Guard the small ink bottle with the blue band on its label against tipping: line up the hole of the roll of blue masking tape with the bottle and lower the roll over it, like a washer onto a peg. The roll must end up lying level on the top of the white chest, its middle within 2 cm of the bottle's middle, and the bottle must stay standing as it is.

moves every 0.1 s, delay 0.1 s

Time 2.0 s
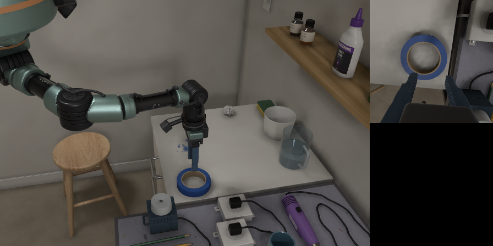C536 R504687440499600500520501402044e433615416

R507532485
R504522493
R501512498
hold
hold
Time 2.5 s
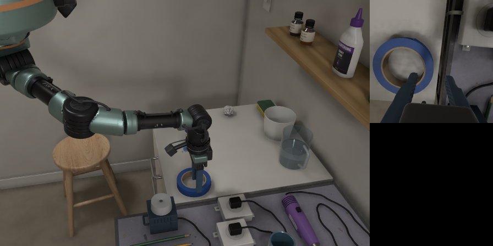C536 R505698436500600500520500402044e434620418

R500500501
R501503503
R502507506
R501512505
R501515502
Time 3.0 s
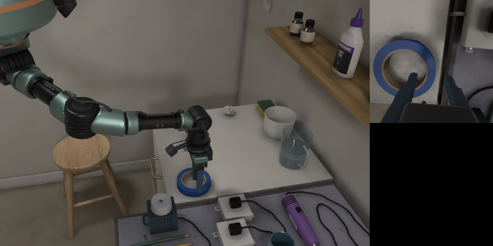C536 R506700438500600500520500402044e434621419

R501512500
R500507500
R499503500
R500501500
hold
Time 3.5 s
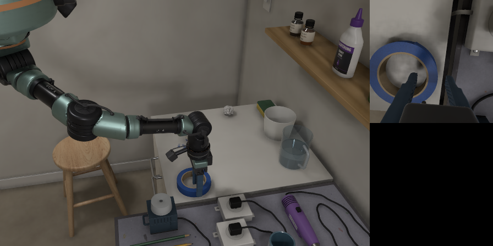C536 R506705438500600500520500402044e435624420

R500500500500500500460
R500500500500500500460
R500501500500500500460
R500501500500500500470
hold
hold
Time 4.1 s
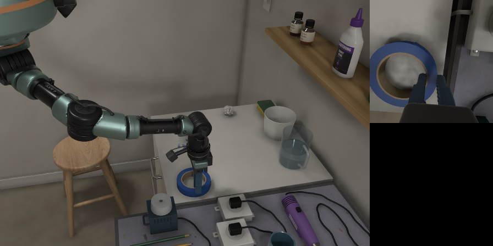C536 R506705438500600500520500402016e435624420

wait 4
R500492500
R500483500
R500469501e498480493
R500458505
R499456518
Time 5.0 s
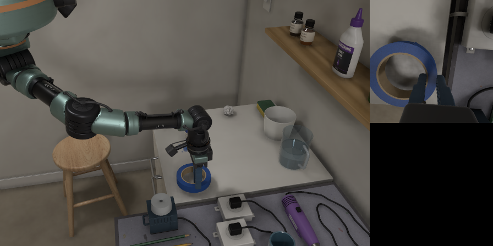C536 R506695438500600500520500402016e434617418

R499462532
R499476544
R498490552e512495517
R498497554e513496520
R498500555e516499525
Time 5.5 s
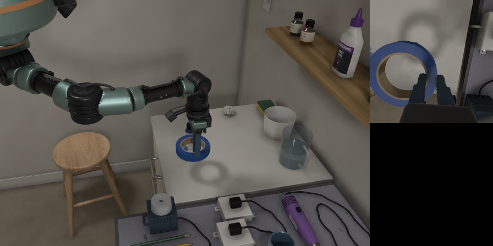C536 R505681457500600500520500402016e438612423

R498501555e516501528
R498501554e514502529
R498501549e512501528
R498501542e511500527
R499500530
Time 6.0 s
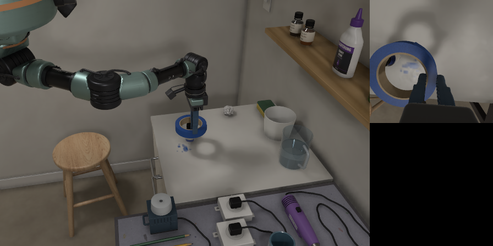C536 R504681489500600500520500402016e448612441

R499500519
R500500509
hold
hold
hold
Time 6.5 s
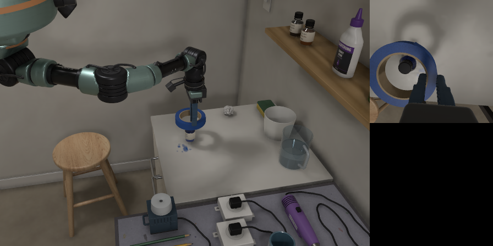C536 R504681496500600500520500402016e449612445

R500506500
R500515501
R500525501
R500532501
R500533500
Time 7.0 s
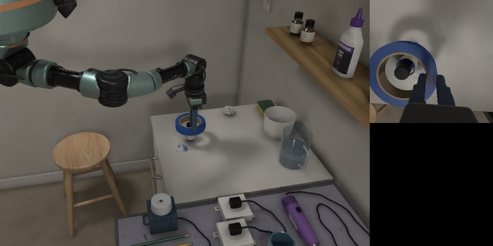C536 R504692496499600500520500402016e449618446

R500530500e499513504
R500524500e499508503
R500517500
R500511500
R500506500
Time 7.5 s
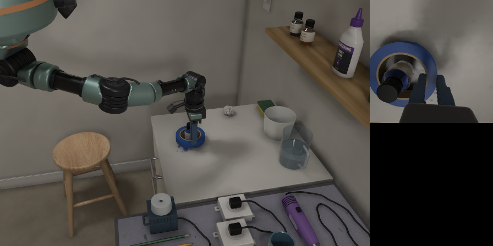C536 R504703496500600500520500402016e448623448

R500503500
hold
hold
R500500500500500500511
hold
hold
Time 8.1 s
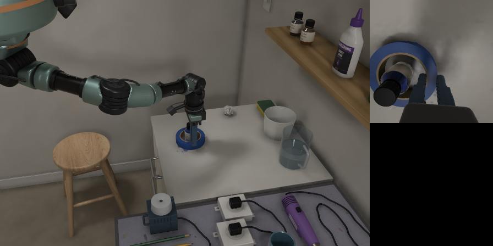C536 R504705496500600500520500402021e448624448

hold
R500498500
R499493500
R500486500
R500478500
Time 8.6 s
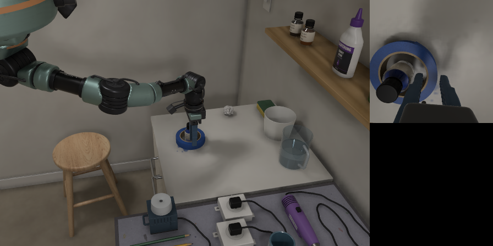C536 R504701496500600500520500402027e448623447

R500468500
R500460500
R498455499e501476494
R494453499e499473491
R489457498500500500540e498477488
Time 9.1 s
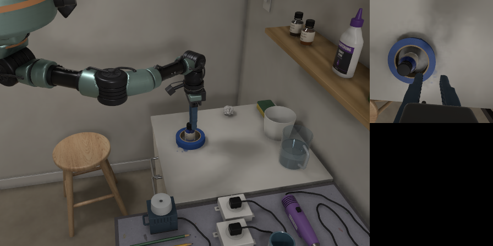C536 R503679496500600500520500402027e449611443

R484466496500500500540e495482485
R483476496500500501540
R487486497500500501537
R492494498
R497498499
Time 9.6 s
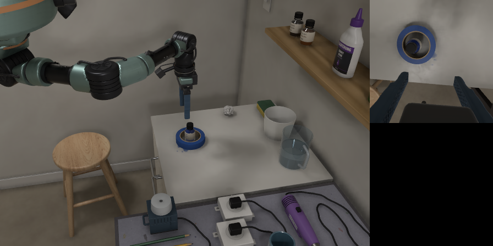C536 R495667494500600500520500402080e446605437

hold
hold
R500500500
hold
hold
